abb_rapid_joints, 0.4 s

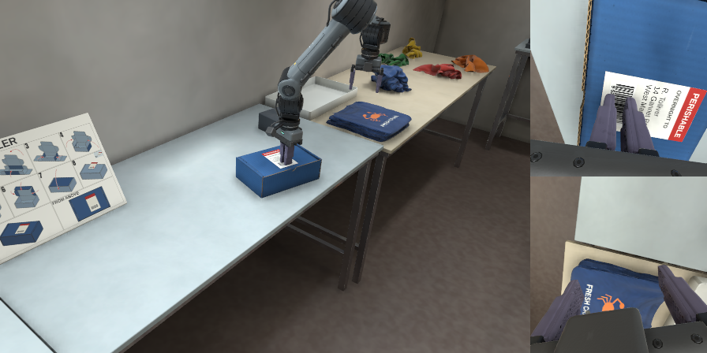R joints 7 20 -107 113 35 -92 -18, 22 13 232, 0 0 -100, 100 -3 0, 94. L joints 17 61 -72 79 -34 -19 -42, 260 451 91, 0 0 -100, 72 -69 0, 12. Torso joints 764. Base. Camera 102 1801 818, 14 -85 -51, -98 -20 5
T_ROB_R: MoveAbsJ [7.4,19.9,-106.9,113.0,35.1,-92.4,-17.7], vmax, fine, tool0;
T_ROB_R: g_MoveTo 94.0;
T_ROB_L: MoveAbsJ [16.8,60.8,-72.2,78.8,-34.2,-18.8,-41.7], vmax, fine, tool0;
T_ROB_L: g_MoveTo 12.2;
Set_torso [763.8];
Set_base [0.0,0.0,0.0];

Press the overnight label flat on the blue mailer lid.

T_ROB_R: MoveAbsJ [7.4,19.9,-107.0,113.1,35.1,-92.5,-17.7], vmax, fine, tool0;
T_ROB_L: MoveAbsJ [19.3,58.8,-71.2,79.6,-38.0,-21.3,-39.8], vmax, fine, tool0;
T_ROB_L: g_MoveTo 12.3;
Set_base [0.1,0.1,0.0];
